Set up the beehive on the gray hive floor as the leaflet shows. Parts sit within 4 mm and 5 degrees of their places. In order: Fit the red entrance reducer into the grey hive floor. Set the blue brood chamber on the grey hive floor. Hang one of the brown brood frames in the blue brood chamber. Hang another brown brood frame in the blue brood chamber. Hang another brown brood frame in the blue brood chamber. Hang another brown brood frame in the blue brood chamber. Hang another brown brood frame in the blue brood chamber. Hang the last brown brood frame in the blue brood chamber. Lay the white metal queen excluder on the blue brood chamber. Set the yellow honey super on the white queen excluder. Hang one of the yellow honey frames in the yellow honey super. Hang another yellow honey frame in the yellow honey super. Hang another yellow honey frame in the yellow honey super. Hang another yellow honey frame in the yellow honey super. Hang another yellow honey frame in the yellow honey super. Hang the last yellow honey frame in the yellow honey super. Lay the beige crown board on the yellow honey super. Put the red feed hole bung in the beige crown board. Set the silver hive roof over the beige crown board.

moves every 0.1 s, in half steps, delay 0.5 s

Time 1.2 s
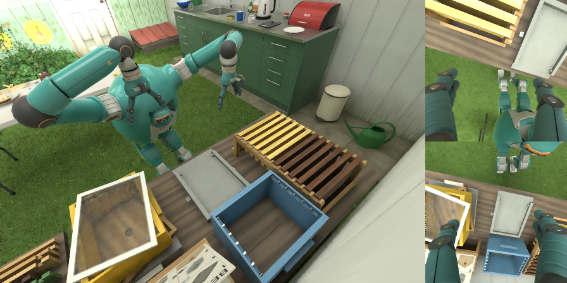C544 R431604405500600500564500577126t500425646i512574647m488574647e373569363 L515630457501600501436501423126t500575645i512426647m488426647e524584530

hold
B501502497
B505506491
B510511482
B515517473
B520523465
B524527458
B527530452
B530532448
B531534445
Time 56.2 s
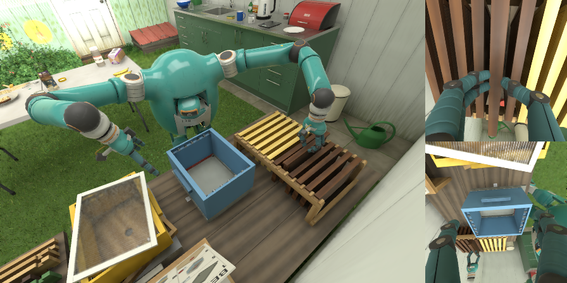C544 R438617359531593522443500582126t500425646i512574646m488574646e358579385 L596654398503600495442506581016t500516644i512483646m488483646e593585475

L466444497500486500500e492480490
L447466493500478500500e493486486
L430480489500470500500e492488480
L418486489502464501500e489488476
Re499496502 L413490490502464501500e487486472
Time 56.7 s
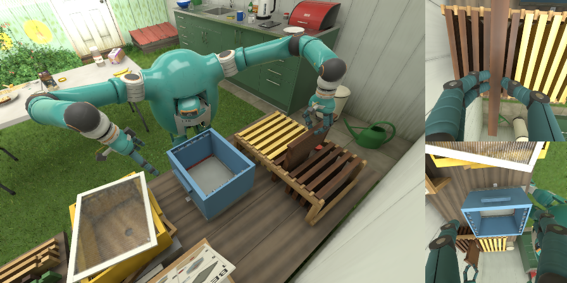C544 R438617359531593522443500582126t500425646i512574646m488574646e358579385 L594628398503600496441505580016t500516644i512483646m488483646e591577474

L414490488500464500500
L414488488499462502500
L413492490501462503500
L414490488502462501500
L414490488500462500500
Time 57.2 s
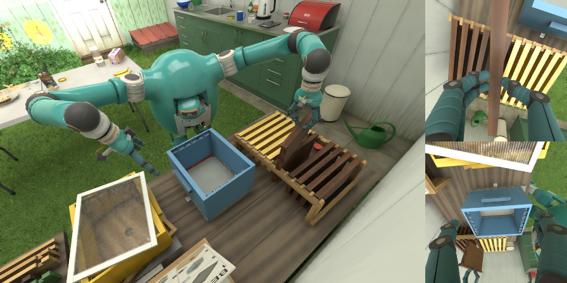C544 R438617359531593522443500582126t500425646i512574646m488574646e359579385 L576623395505600497421505561016t500516644i512483646m488483646e589573469

L414488488500462500500e470480456
L414488488499464502500e467478456
L414490488499464502500e463480454
L414490488502462501500e459478453
L414490488502462501500
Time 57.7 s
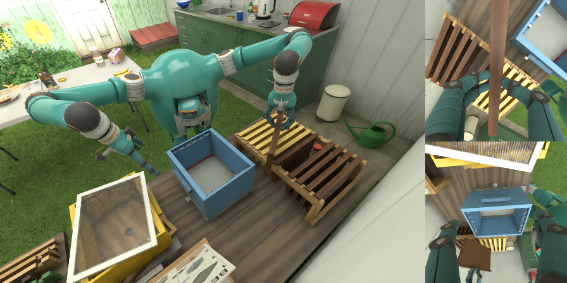C544 R438617359531593522443500582126t500425646i512574646m488574646e359579385 L552620392505600498405506530016t500516644i512483646m488483646e583570458

L414488488500462500500
L414490488500462500500
L413490490500462500500
L407490488500464500500
L401490487499466502500
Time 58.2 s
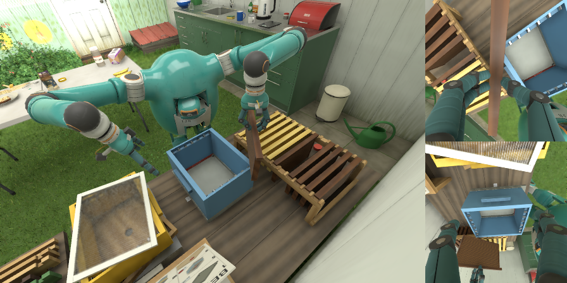C544 R438617359531593522443500582126t500425646i512574646m488574646e359579385 L529618388505600500400505496016t500516644i512483646m488483646e573564446

L396494486499468502500e422480458
L395496485500472500500
L395498485500476500500
L398498487500480500500i500524488
L414500488499484502500
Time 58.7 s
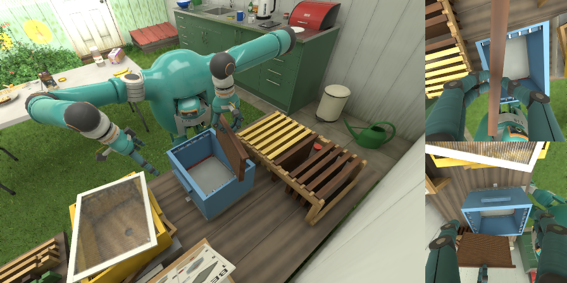C544 R438617359531593522443500582126t500425646i512574646m488574646e359579385 L504615385505600501407506463016t500516644i512483646m488483646e557560433

L433506492499488502500
R500500500 L458518494
L478524497500498500500
L494518498500498500500
L498508499
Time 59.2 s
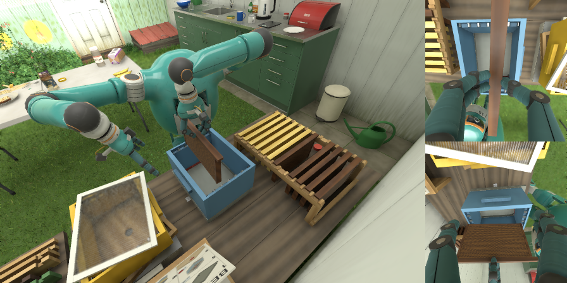C544 R438617359531593522443500582126t500425646i512574646m488574646e359579385 L477615381505600502417506444016t500516644i512483646m488483646e534558423

hold
hold
hold
L502516501498500499500
L504536501
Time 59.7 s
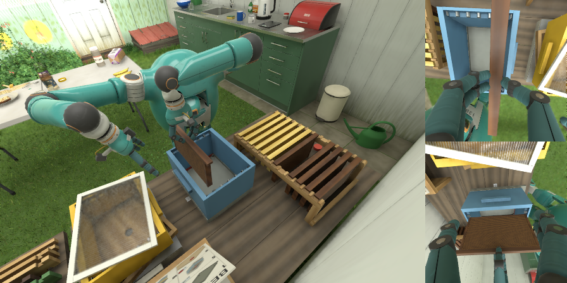C544 R438617359531593522443500582126t500425646i512574646m488574646e358579385 L471619380505600503419505441016t500516644i512483646m488483646e529560421

L504560501e506518492
L503574499
L500584500
L499588502
L500584500
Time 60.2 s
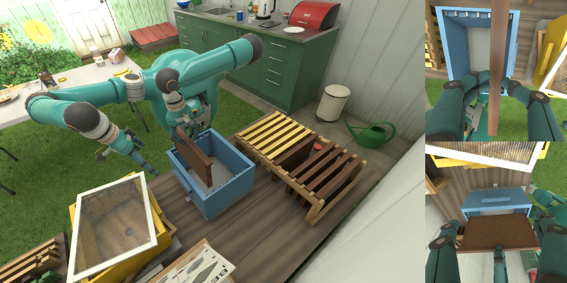C544 R438617359531593522443500582126t500425646i512574646m488574646e358579385 L471623380505600502419505441016t500516644i512483646m488483646e530561420

L500578500
L500560500
L500542500
L500522500
hold
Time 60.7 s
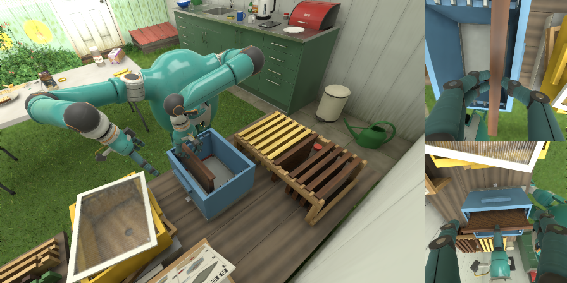C544 R438617359531593522443500582126t500425646i512574646m488574646e358579385 L471646380506600502419506441016t500516644i512483646m488483646e530571416

hold
hold
L500510500
L497520501501500498500
L497526501
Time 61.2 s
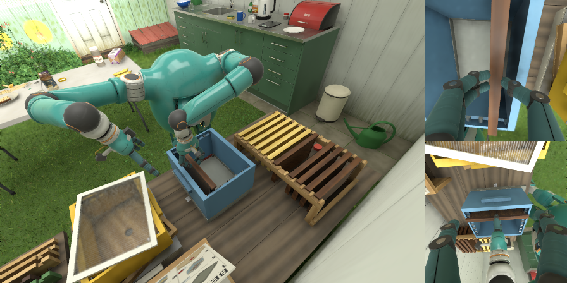C544 R438617359531593522443500582126t500425646i512574646m488574646e358578385 L471656380506600502419506441016t500516644i512483646m488483646e530576414

L497524498501500498500t500478489i500519492m500518493
L498514499t500492497i500507498m500506498
Lt500501500i500499500m500499500
Lt500502500i500498500m500498500
Lt500503500i500497500m500497500
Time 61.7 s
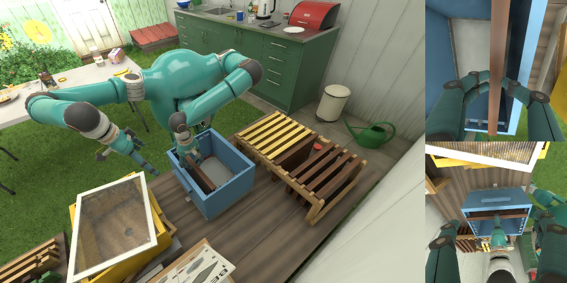C544 R438617359531593522443500582126t500425646i512574646m488574646e358579385 L471659380506600502419506441016t500516644i512483646m488483646e529578414

Lt500503500
Li500498500m500498500
Lt500503500i500498500m500498500
L500500500499500502500t500503501
L502500501492500512500t500503501i500498500m500498500
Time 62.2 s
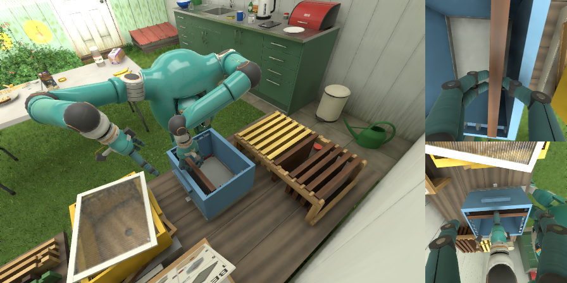C544 R438617358531592522443500582126t500425646i512574646m488574646e358579385 L471661380507600503419507441021t500519644i512480646m488480646e528579413

L503498502483500525500
L505496503479500532500t500502501i500499501
L503496502478500533500e573496525
L500498500479500532500
L498498499480500530500
L493498496484500523500
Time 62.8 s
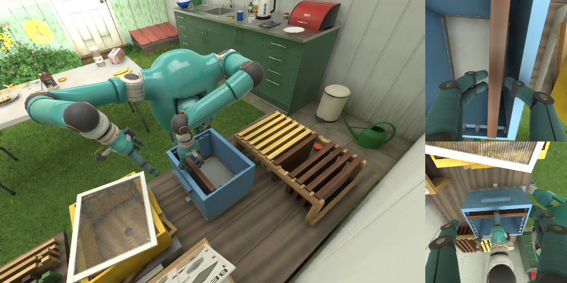C544 R438617358531592522443500582126t500425646i512574646m488574646e358579385 L471661380498600496419496441029t500523645i512477646m488477646e535579415

L488498492491500513500m500500501
L485500490
L487498491
L493490496504500493500i500500499m500501500
L501480498509500487500
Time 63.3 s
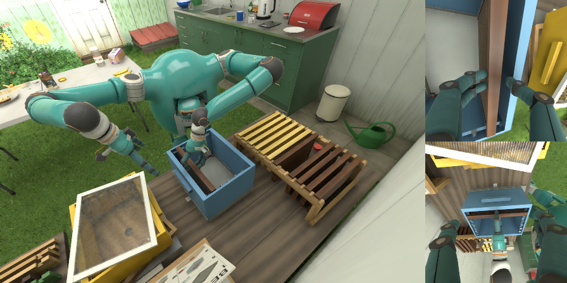C544 R438617359531593522443500582126t500425646i512574646m488574646e358579385 L470661379471593478425464445031t500525646i512476647m488476646e551580420

L502476501510500485500
L503478502509500487500
L503486502506500492500
L502494501
L500498500501500498500
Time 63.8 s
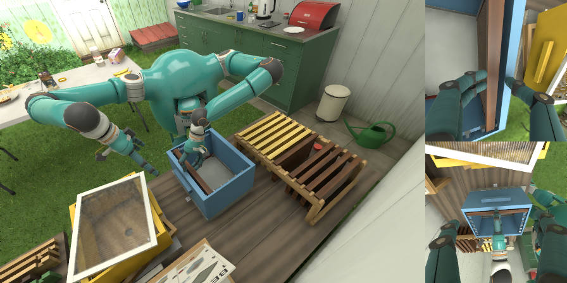C544 R438617359531593522443500582126t500425646i512574646m488574646e358579385 L468658378474594480424467445031t500525646i512477646m488476647e547579419

hold
hold
hold
L527496503501508498500t500497499i500501500m500502499
L556494506501518496500t500492498i500504499m500506498
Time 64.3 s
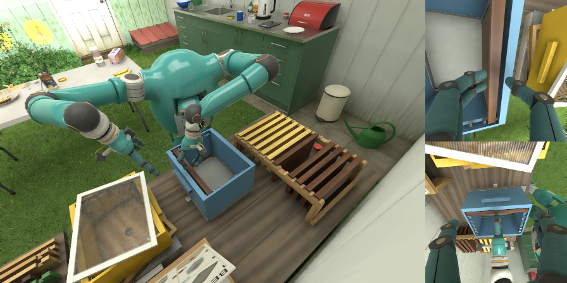C544 R438617359531593522443500582126t500425646i512574646m488574646e358579385 L469655378480597484422474443031t500525646i512476646m488476647e544577419

L582490507501528496500t500497499i500501500m500503499e563496532
L597490510502534494500t500493498i500505499m500506499e565494539
L605488512501536491500t500503501i500500501m500498501e571500545
L605488512501536491500t500504501i500499501e565504546
L606490511502536489500e557502545
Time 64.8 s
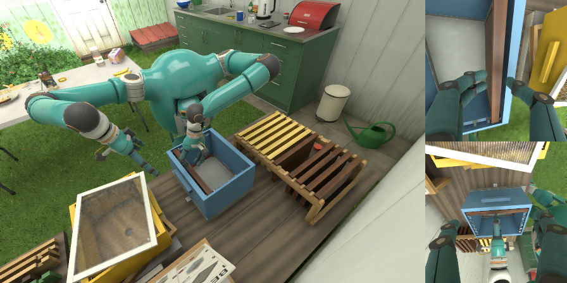C544 R438617359531592522443500582126t500425646i512574646m488574646e358579385 L474654379481597486418476448027t500522645i512477646m488478646e549577421

L605486508501536491500e552494549
L606490511503536492500e550504548
L606488511501536491500e545506547
L604488510501538491500e538502544
L604490510501538491500e533500544
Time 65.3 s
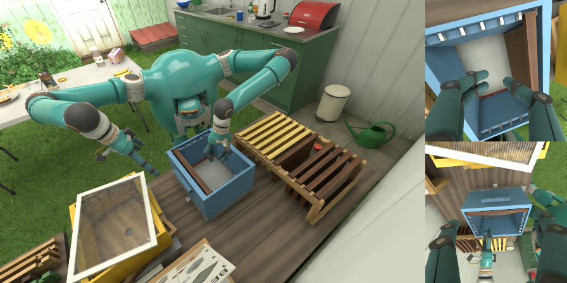C544 R438617359531592522443500582126t500425646i512574646m488574646e358578385 L502651382485599493404483477027t500522645i512478647m488479646e567576433

L604496510499536490500e530502542
L605500508499536490500e530506544
L605504508499536490500e525506538
L605506505497536491500
L606514506497538491500
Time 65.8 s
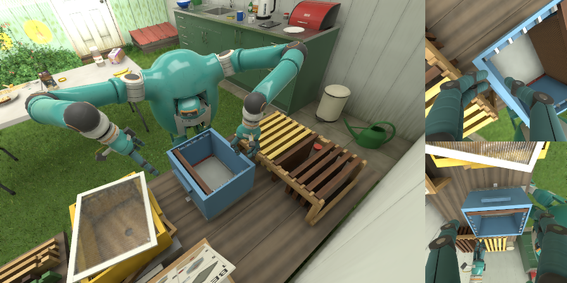C544 R438617359531592522443500582126t500425646i512574646m488574646e358579385 L531648385490600499401491510028t500523645i512478647m488478646e578577446

L606514503496538492500
L604518502496536492500
L603520504494536491500
L603520504494536491500e513508531
L603518504496536492500
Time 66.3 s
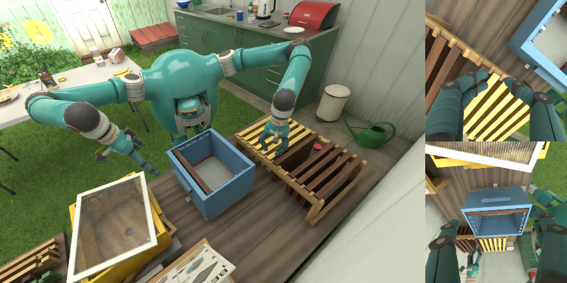C544 R438617359531592522443500582126t500425646i512574646m488574646e358579385 L560649388498600499410499543028t500523645i512478647m488478646e586579457

L597518502494534494500
L587520503494530494500
L559524501496520495500
L531528501498512496500
L510520499
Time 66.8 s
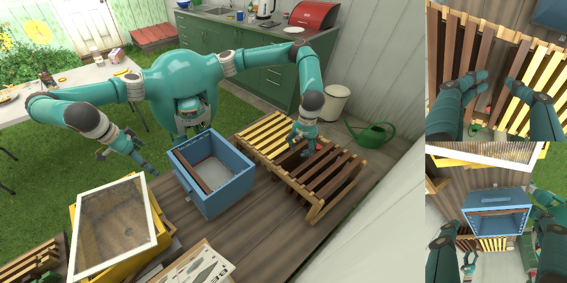C544 R438617359531593522443500582126t500425646i512574646m488574646e358578385 L588654389504600495429506570028t500523645i512478647m488478646e590582465

L503508499
L500502500
hold
hold
hold
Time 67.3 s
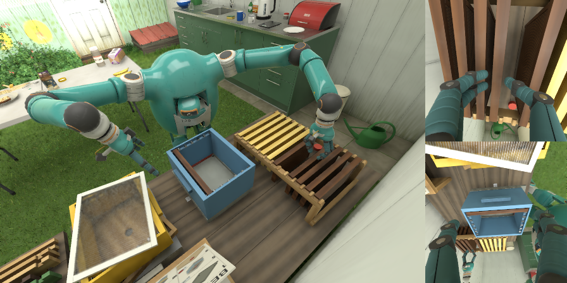C544 R438617359531593522443500582126t500425646i512574646m488574646e358578385 L602661390506599492442510581028t500523645i512478647m488478646e591586467

L499512502
L498524503
L498530503500502500500
L496526502
L498518499
L502510497
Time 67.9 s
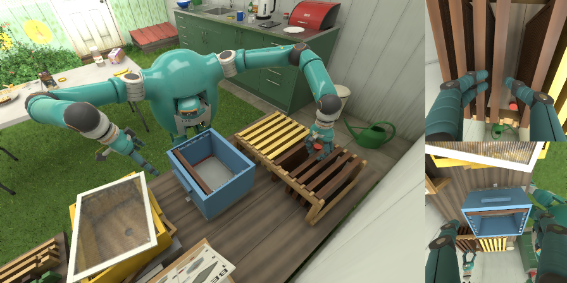C544 R438617359531593522443500582126t500425646i512574646m488574646e358578385 L602662390506599491442511581028t500523645i512478647m488478646e591587467

L499512502
L494518508t500497500i500504500m500504500
L498514506t500496500i500505500m500501500
L502508501i500499500m500499500
L501504498t500496500i500498500m500498500
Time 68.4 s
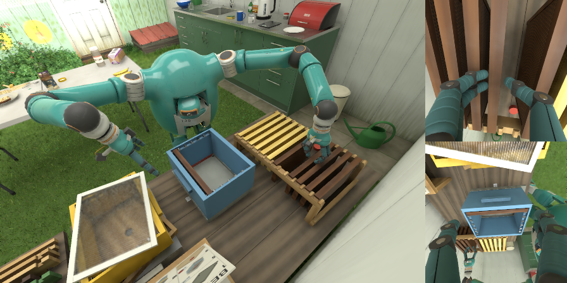C544 R438617359531593522443500582126t500425646i512574646m488574646e358578385 L601667390506599491443511581027t500523645i512478646m488479646e592589466

L501502498t500496500
L501494498t500501500i500500501m500499500
L501486498t500493497i500507498m500506498
L501476498t500481491i500517494m500516495
L500476500t500470483i500525489m500524490
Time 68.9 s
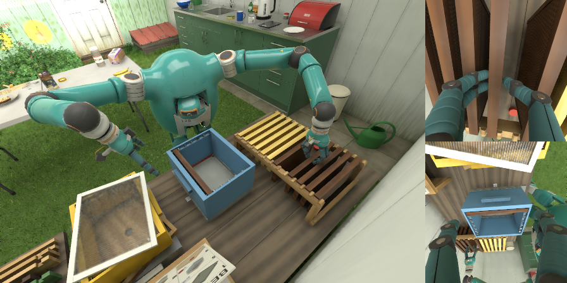C544 R438617359531593522443500582126t500425646i512574646m488574646e358578385 L601669391506599491442511581021t500518645i512480646m488480646e592590467

L500484500
Lt500484492i500515494m500515494
Lt500517510i500490506m500491506
hold
hold
hold
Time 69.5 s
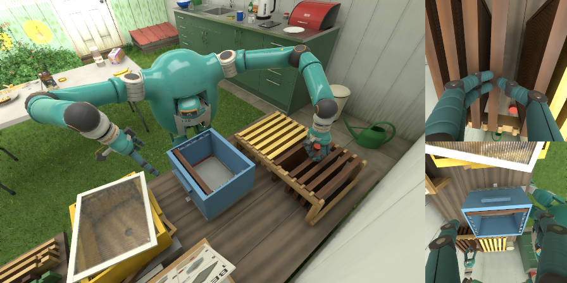C544 R438617359531593522443500582126t500425646i512574646m488574646e358578385 L601665391506599491442511581000t500499636i512495641m488495641e592588468

hold
L500498500i500499500m500499500
L502486497t500508500i500492500m500491500
L503474495i500492500
L502478497m500493500
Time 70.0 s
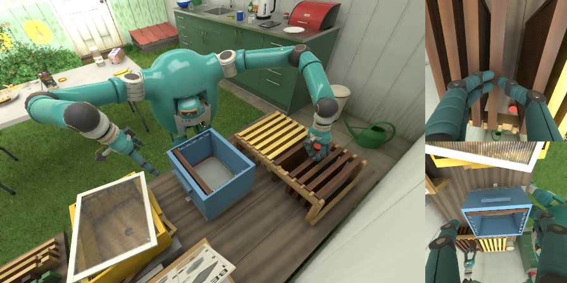C544 R438617359531593522443500582126t500425646i512574646m488574646e358578385 L601665391506599491442511581010t500514645i512487646m488487646e592588468

hold
hold
L501500498
hold
hold
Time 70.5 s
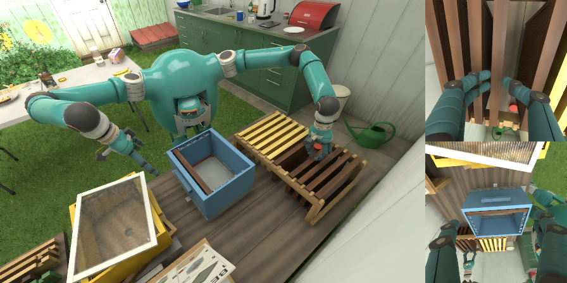C544 R438617359531593522443500582126t500425646i512574646m488574646e358578385 L601661390506599491443511581025t500521645i512480647m488480646e592587467

L499512502
L499524502
L499532502
L500528500
L501518498
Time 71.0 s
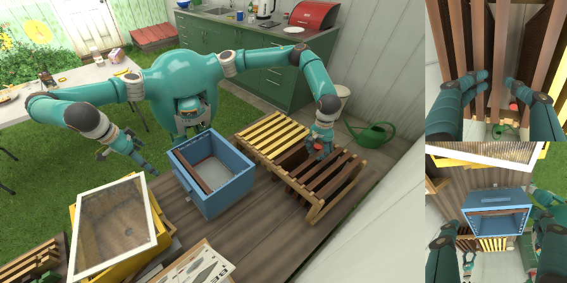C544 R438617359531593522443500582126t500425646i512574646m488574646e358578385 L602661390506599491442511581028t500523645i512478647m488478646e591587467

L502510497
L498512503
L493520510t500496500i500504500m500503500
L497516505t500495500i500504500m500504500
L501508498t500495500i500499500m500499500
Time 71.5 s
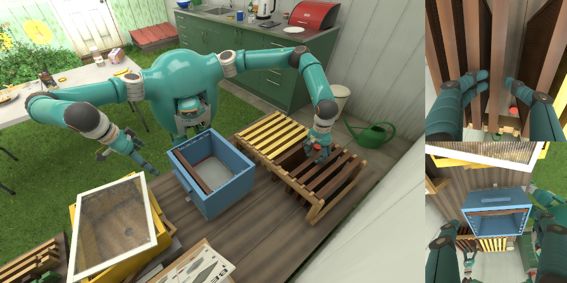C544 R438617359531593522443500582126t500425646i512574646m488574646e358578385 L602667390506599491442511581028t500523645i512478647m488478646e592590466

Lt500495500m500497501
L501504498t500492497i500506498m500505499
L501496498t500481491i500516495m500515495
L501486498t500471483i500525489m500524489
L501476498t500471483i500525489m500524489
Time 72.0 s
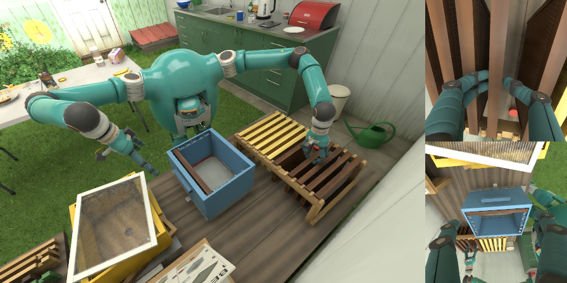C544 R438617359531593522443500582126t500425646i512574646m488574646e358578385 L601669391507599491442511581020t500519646i512482646m488482646e592590467

L500472500t500470483i500525489m500525489
L500482500
L500492500
hold
hold
L498474503
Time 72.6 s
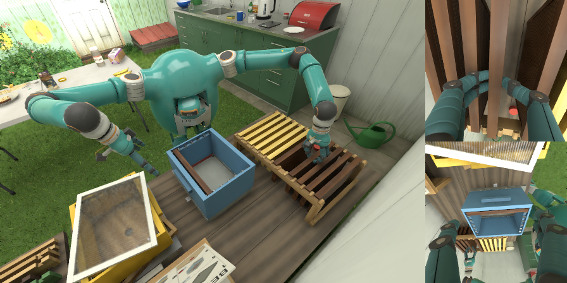C544 R438617359531593522443500582126t500425646i512574646m488574646e358578385 L601667390506599491442511581016t500516644i512483646m488483645e592589467

L496446507
L494418508
L491402511e498460518
L491392511e494458516
L489392512e493462510
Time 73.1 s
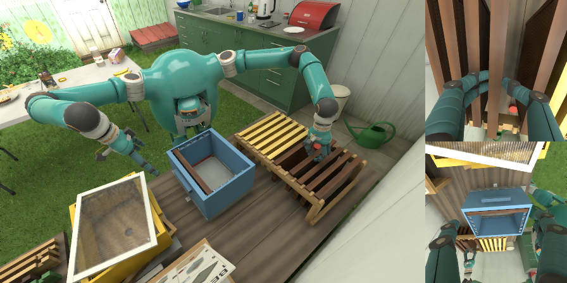C544 R438617359531593522443500582126t500425646i512574646m488574646e358578385 L601663391506599491442511581016t500516644i512483646m488483646e592588468

L485406512502494501500
L474428509502488501500
L457450507500480500500
L442470507500470500500
L435484507502464501500
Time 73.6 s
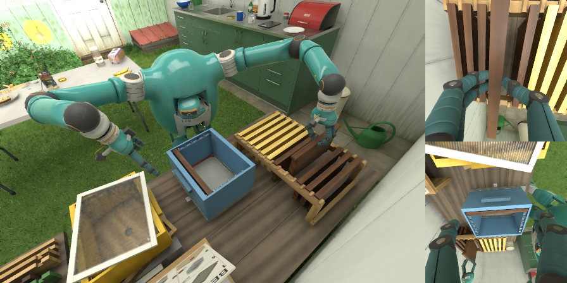C544 R438617359531593522443500582126t500425646i512574646m488574646e358578385 L599637393506599491442511581016t500516644i512483646m488483646e591578473

L432490505502462501500
L429492505500462500500
L429492505500462500500
L429492505501462503500
L431492507501460503500e487482479
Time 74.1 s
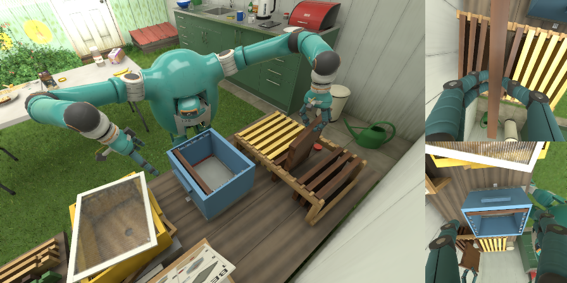C544 R438617359531593522443500582126t500425646i512574646m488574646e358578385 L587625395508599493426511566016t500516644i512483646m488483646e590574473

L431494507500460500500
L431492507500462500500
L430492504502462501500
L432492505502460501500
L431492507500460500500
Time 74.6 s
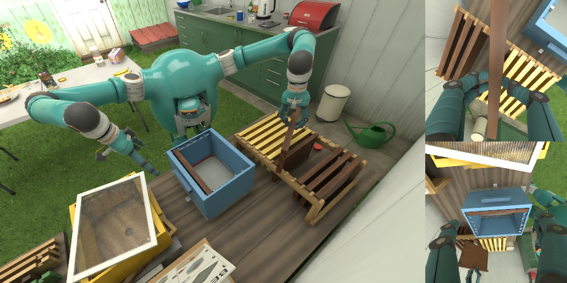C544 R438617359531593522443500582126t500425646i512574646m488574646e358578385 L568623397510599496407511536016t500516644i512483646m488483646e587571469

L431492507500462500500
L429492505499462502500e473478468
L430492504499460502500
L432492505500460500500
L431492507500462500500
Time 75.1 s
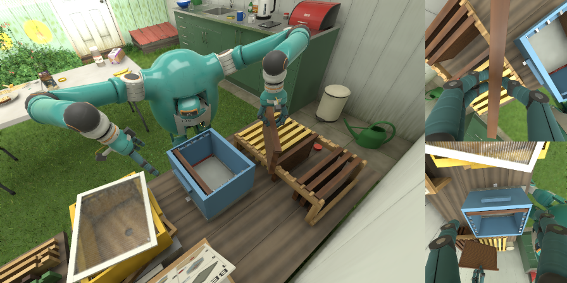C544 R438617359531593522443500582126t500425646i512574646m488574646e358578385 L549622398511599499401511501016t500516644i512483646m488483646e583567461

L431492507500462500500
L429492505500462500500t500472484i500526489
L416490507500466500500e453474462
L406490507499472502500e443470459
L413492507501482503500
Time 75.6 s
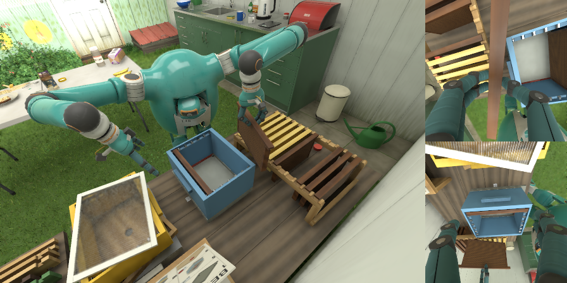C544 R438617359531593522443500582126t500425646i512574646m488574646e358579385 L530620399511599502407511466016t500516644i512483646m488483646e575562452

L431500507502492501500
L455510503
L477520502
L492518502
L497508501
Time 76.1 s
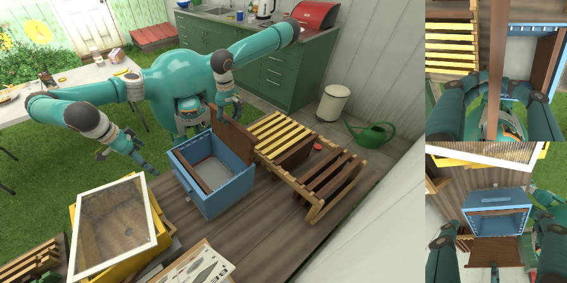C544 R438617359531593522443500582126t500425646i512574646m488574646e358578385 L508618401510599505419510442016t500516644i512483646m488483646e563556441

hold
hold
hold
L502518501498500499500
L502538501497500498500
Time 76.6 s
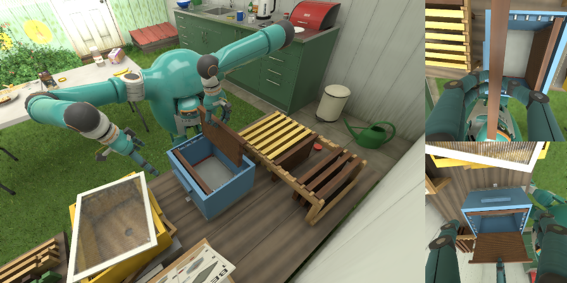C544 R438617359531593522443500582126t500425646i512574646m488574646e358578385 L501621401510599505420511441016t500516644i512483646m488483646e559556437

L502560501
L502574501
L500586500e500534478
L500588500e497532479
L500584500
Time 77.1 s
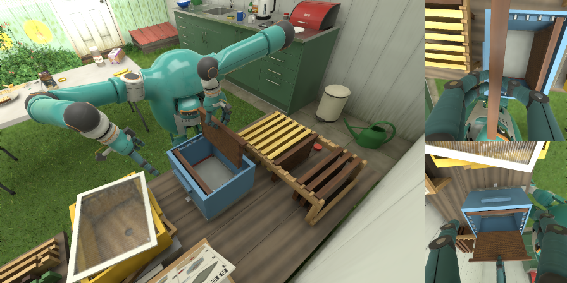C544 R438617359531593522443500582126t500425646i512574646m488574646e358578385 L501625401510599504420511441016t500516644i512483646m488483646e559558436

L500578500
L500560500
L499542502
L500520500
L500508500
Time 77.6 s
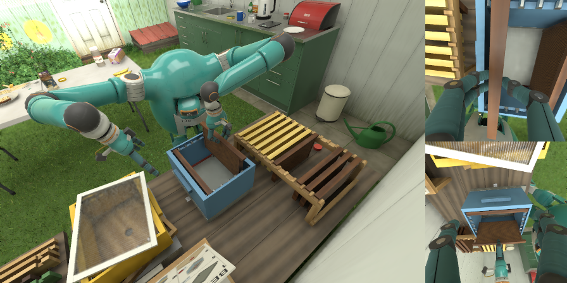C544 R438617359531593522443500582126t500425646i512574646m488574646e358579385 L501648402511599504420511441016t500516644i512483646m488483646e559567431

hold
hold
hold
L500504500
L501512503
